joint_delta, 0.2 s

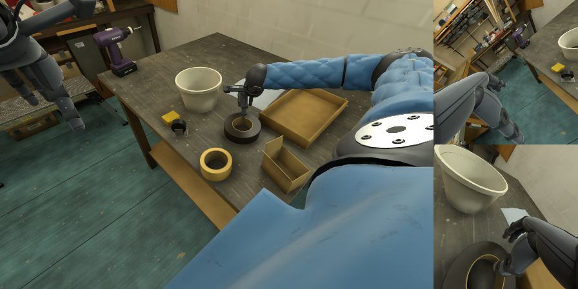R joints 53 82 -69 104 42 -64 82, 464 -547 72, 0 0 -100, 71 -71 0, 55, tips 17 11 124, 27 82 125, 6 83 125, -16 83 121. L joints 111 7 -83 98 72 -97 89, 466 -51 346, 0 0 -100, -100 0 0, 96, tips 17 13 122, 29 -106 123, 6 -107 125, -18 -107 121. Torso joints 421. Camera 97 -56 552, 48 -45 -75, -69 -73 0

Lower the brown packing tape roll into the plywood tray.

R523484440478478528526499t500501500i500499500m500499500r500498500
